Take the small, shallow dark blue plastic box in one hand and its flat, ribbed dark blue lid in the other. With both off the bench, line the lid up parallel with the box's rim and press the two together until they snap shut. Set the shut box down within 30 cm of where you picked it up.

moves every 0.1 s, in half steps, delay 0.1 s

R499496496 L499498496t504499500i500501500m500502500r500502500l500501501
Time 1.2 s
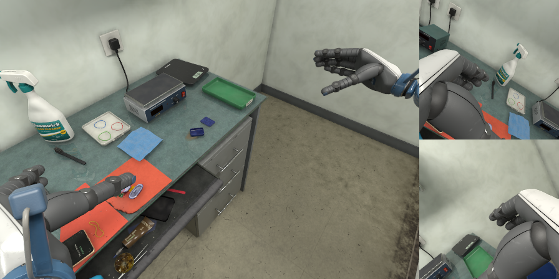C546 R594596411406530518512481597136t521485675i530648677m506649678r482650673l460647646e688606271 L449581302511548587599494491136t521515675i530352677m506351678r482350673l460353646e465622159

Lt498495500i501497499m500514501r500512502l499509505
Lt495482503i501504501m499514501r498514503l496512506
Lt495476503i501507502m498512502r496514502l496512506
Lt499474502i500507502m498507503r497514502l497512505
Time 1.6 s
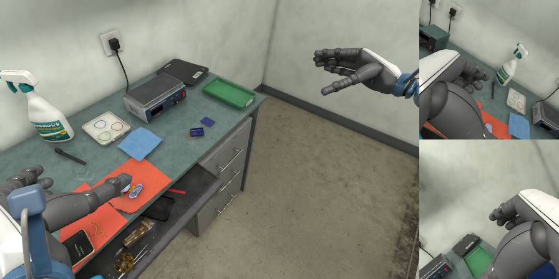C546 R594595411406530518512481597136t521485675i530648677m506649678r482650673l460647646e688606271 L449581302511548587599494491125t519505677i531353677m505364679r481362675l458363651e465622159

Lt502480500i500506501m498507502r499514501l497513504
Lt502485499i500505501m499509502r501514500l498513504
Lt502488498i500505501m500510501r501514500l499513503
Li500506501m501510501r501514499l501512502
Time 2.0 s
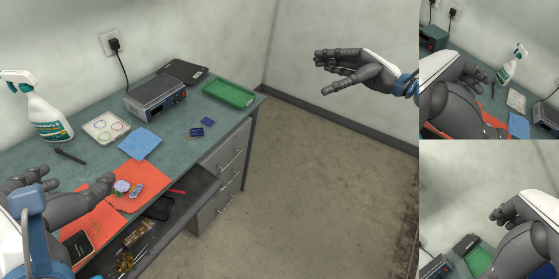C546 R594595411406530518512481597136t521485675i530648677m506649678r482650673l460647646e688606271 L448581302511549587599494491090t520479678i531361679m503373682r479379676l454378657e465622159

Lt501496499m501510500r501514499
Lm501510500r501513498l502507501
Li500503500m500510500r501512498l502506500
Lm500509500r501511498l502505500
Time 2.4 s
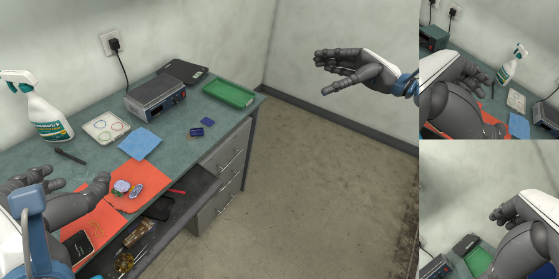C546 R594595411406530518512481597136t521485675i530648677m506649678r482650673l460647646e688606271 L449581302511549587599494491075t521473676i531367680m504386682r481397674l456390658e465622159

Li500503500m500509500r501510499
Li500503500m501509500r501507499l501504500
Li500503499m501510499
L501496496i499503500m501510499
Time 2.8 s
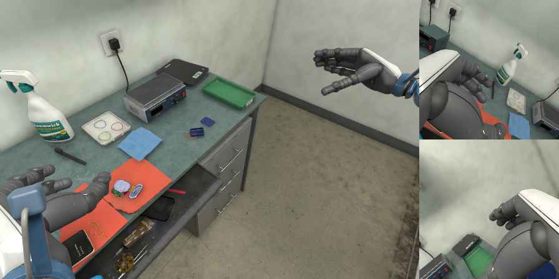C546 R594595411406530518512481597136t521485675i530648677m506649678r482650673l460647646e688606271 L449581302511549587599494491067t522473676i531371680m505398682r482408673l457396658e465622159

Li499504499m500510498l501502499
L499498496i500505500m500510499
R499498498 Lm500510498l501502499
Li500505499m501510498l501504499
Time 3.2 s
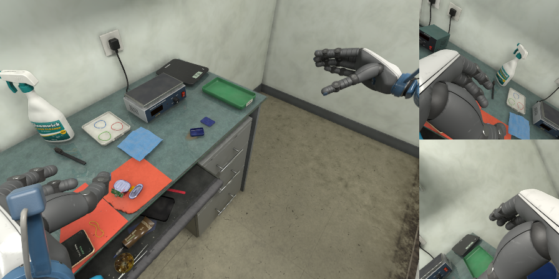C546 R594595411406530518512481597136t521485675i530648677m506649678r482650673l460647646e688606271 L449581302511549587599494491058t522473676i530376679m505410680r482409672l458399657e465622159

Lm501509498
Ri498500500m500488500r500497501 Li500504499l501504499
Ri495500500m500457491r500465500l501486506 Li500503499l502504499
Ri493500499m501425462r501423476l505444506 Li500502500
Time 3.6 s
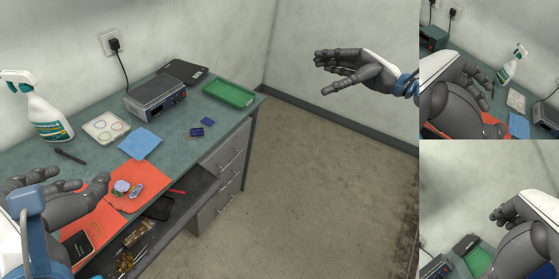C546 R594596411406530518512481597135t521485675i528648677m506633677r482641674l460644647e688606271 L449581302511549587599494491050t522473676i530382678m506421678r482409672l460404656e465622159

Ri494500499m503429441r503417439l510413476
Rm505459440r504446424l508427440
Rm503487470l505464437
Rm500497486l501496462
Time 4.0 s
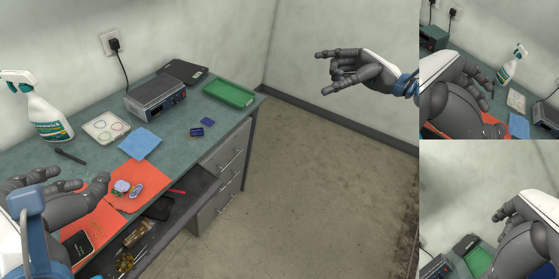C546 R594596411406530518512481597100t521484675i522648676m509563614r485557606l470554609e688606271 L449581302511549587599494491049t522473676i530383678m506421678r482409672l461406656e465622159

Rm500499494r500501495l501501490
Ri500498501r500500498l501501495
R486500495499498498500t500503501i500489502r500500499 L499500502501504498500
R465504495498496492500t500507501i500486502 L497502513501512496500
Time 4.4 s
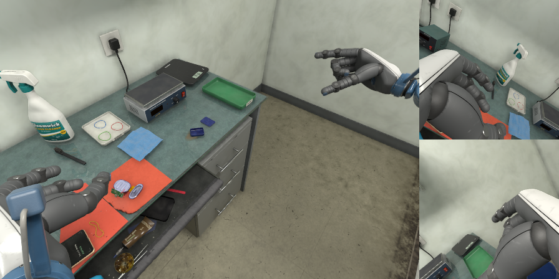C546 R594596411406530517512481597099t521484675i522647676m509561606r486557594l470555586e688606271 L449581302511548587599494490049t522473676i530383678m506421678r482409672l461406656e465622159

R436508492494494487500t500510501i500485501 L496506530500522492500
R411514491493492481500t500511501i500489500 L496510545499530490500
R398516490492490477500t499510500i499489500 L494512553501536487500
R395516489491490475500t500511500i500489500 L492512556503536487500e436462509
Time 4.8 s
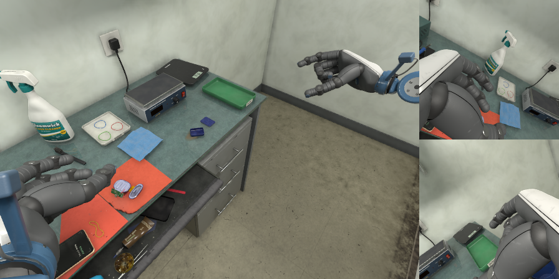C546 R578599409409540511505485599078t522496677i522629678m509561605r486557594l470555585e687605278 L449583310529548583596488473049t521473676i530383678m506421678r482409672l461406656e458619159

R397518488493492473500t500511500i500489500 L494512555506536484500
R397520488493492475500t500511500i500489499 L497514559506534484500
R395520487493492475500t500511500i500489493 L496516561508534483500
R395522489495494474500t500511500i500489487e425520568 L497516567510532483500
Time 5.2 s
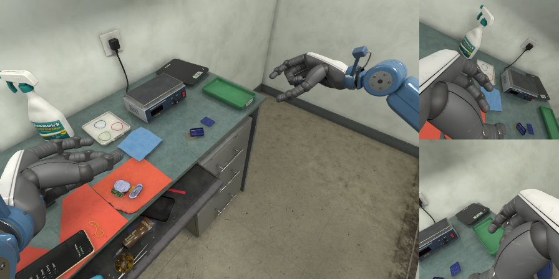C546 R553606406419558501495491599054t521511677i522612676m509561605r486557594l470555585e674608295 L450587325559538571581478445049t521473676i530383678m506421678r482409672l461406656e443610164

R397524488497494474500t500509498i501491482e418518566 L498518569514530482500
R397526486497494474500t500509493i500497491e416512566 L502520570516528481500
R397526488497496474500t501510486i501498493 L503522572518526481500
R397530488497496474500t501509483 L506522575519524478500
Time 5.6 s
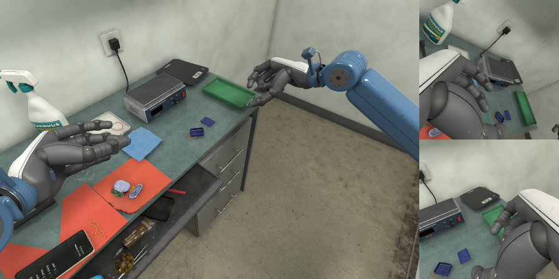C546 R534612404430571497490495599039t522523673i522604661m509561605r486557594l470555585e662611305 L451590338576524560565475428049t521473676i530383678m506421678r482409672l461406656e439607172

R399534488499496473500t500505489 L511524578521520478500
R401538487500496475500t500503495i500499499 L517526578523516477500
R405546486500498475500t499502502i500497499m500500499r500501498l500501499 L522526575524512475500
R408552488501498473500t500500498i499500500m500501500r500501500l500501500 L528526573524510475500
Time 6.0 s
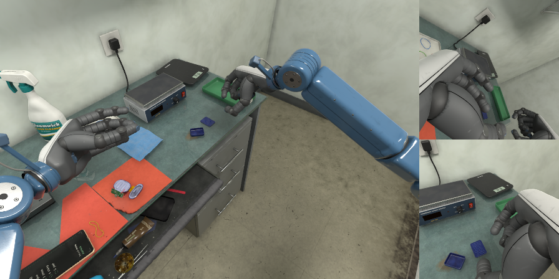C546 R513622401445583493486499599030t522530659i523602658m509561605r486557594l470555585e641613316 L453595354587501549548478415049t521473676i530383678m506421678r482409672l461406656e444610191

R420558488503498474500t500501500i500499500 L534526565524506475500
R436562492504498476500t501500496i500502500m500500501r500500501l500500501 L539522554523502477500
R459558493503500481500i500501500 L539518537520500480500
R478544494503500487500 L533510524515498486500
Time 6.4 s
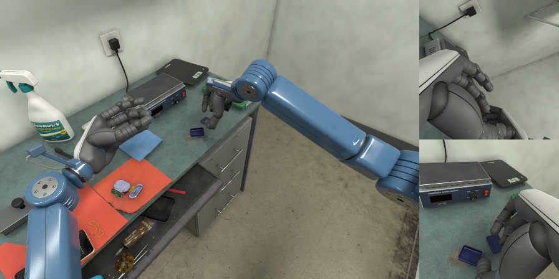C546 R497635400461592494484500599029t523531658i523601658m509562605r486558594l469556585e622613321 L460599367588478542540486409049t521473676i530383678m506421678r482409672l461406656e462615211

R495528495502500493500 L522504511508498492500
R499510496
L501498498
hold
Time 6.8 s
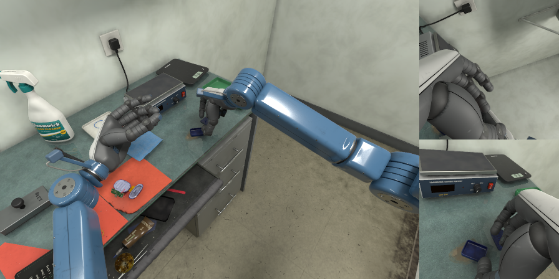C546 R496641399466594495484500599029t523531656i523602658m509562606r486557594l469556585e618614320 L464600370586471541540489409049t521473676i530383678m506421678r482409672l461406656e470617217

hold
hold
R501498498
R501496496 L499496496
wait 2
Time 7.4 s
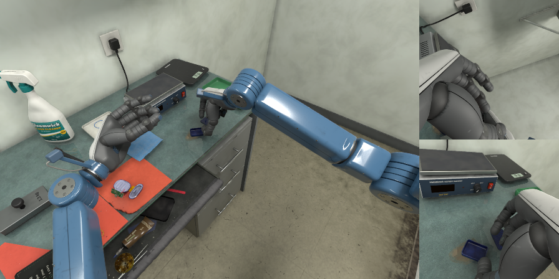C546 R496641399466594495485500599029t523531656i523602658m509562606r486557594l469556585e618614320 L463600370586471541540489409049t521473676i530383678m506421678r482409672l461406656e470617217

hold
R486508495
R475520492 L501496498
R475526490e475502499
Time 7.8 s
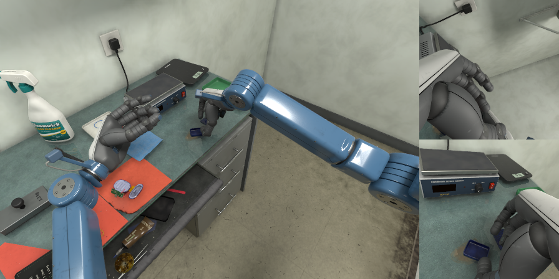C546 R494642399466594495484500599029t523531656i523602658m509562606r486557594l469556585e617614320 L463600370586471541540489409049t521473676i530383678m506421678r482409672l461406656e470617217

R484522494502502499500e483500498
R493512498
R499502496
R501496498500500500500
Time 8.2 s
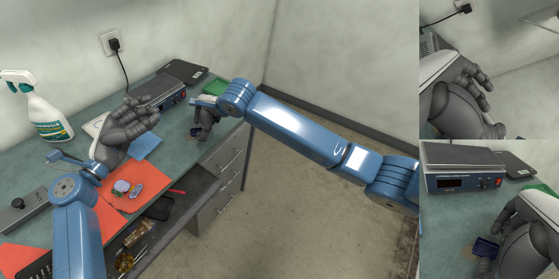C546 R491647398466594495485500599029t523531656i523602658m509562606r486557594l469556585e615615319 L463600370586471541540489409049t521473676i530383678m506421678r482409672l461406656e470617217

hold
R499498498
R499502498
R499504498
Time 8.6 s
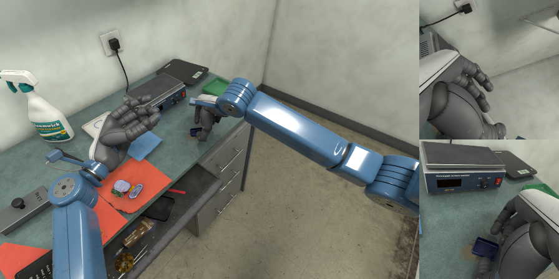C546 R491647398466594495485500599029t523531656i523602658m509562606r486557594l469556585e615615319 L463600370586471541540489409049t521473676i530383678m506421678r482409672l461406656e470617217

R499506498
R501506498
R501508498
R501508498
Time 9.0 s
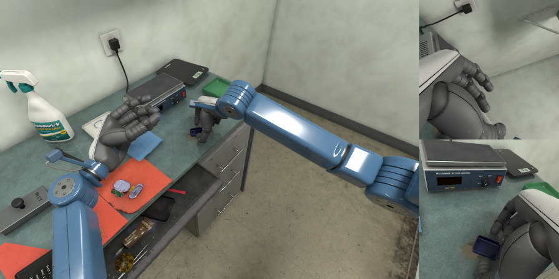C546 R491649398466594495485500599029t523531656i523602658m509562606r486557594l469556585e615615318 L463600370586471541540489409049t521473676i530383678m506421678r482409672l461406656e470617217

R499508496
R499506498
R499506498
R501506498
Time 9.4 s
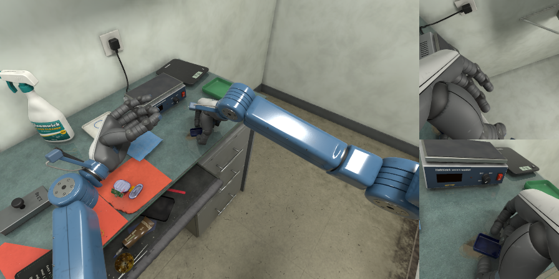C546 R491651398466594495485500599029t523531656i523602658m509562606r486557594l469556585e615615318 L463600370586471541540489409049t521473676i530383678m506421678r482409672l461406656e470617217

R501506496
R499496498
R499496498
hold
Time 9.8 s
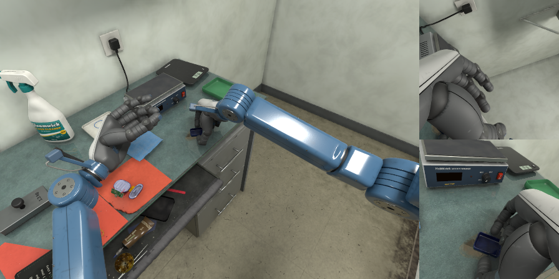C546 R491651398466594495485500599029t523531656i523602658m509562606r486557594l469556585e615616317 L463600370586471541540489409049t521473676i530383678m506421678r482409672l461406656e470617217

hold
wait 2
R501498502t500502499i500498499
R501500504t501505499i501495499
R501498504
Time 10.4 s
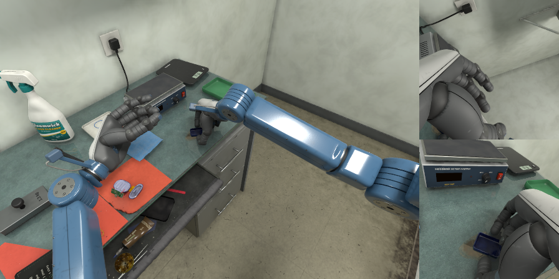C546 R491652398466594495485500599028t523532655i523601657m509562606r486557594l469556585e614616317 L463600370586471541540489409049t521473676i530383678m506421678r482409672l461406656e470617217

Ri501496499
Rt500502500i500495500
Rt500504500i500495500
Rt500504500i500495500
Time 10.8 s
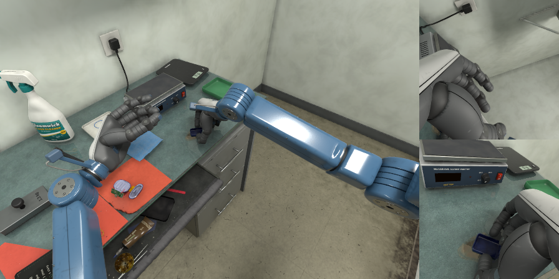C546 R491652399466594495485500599021t524536655i524595657m509562606r486557594l469556585e614615318 L463600370586471541540489409049t521473676i530383678m506421678r482409672l461406656e470617217

Rt501504500i501495500
Rt500499499i500499499
Rt500501498i500497498m500500498r500500498l501500498
Rt500503498i501495498m500499495r500500496l501500496
R499492498501496502500t500505498i501495498r500500496
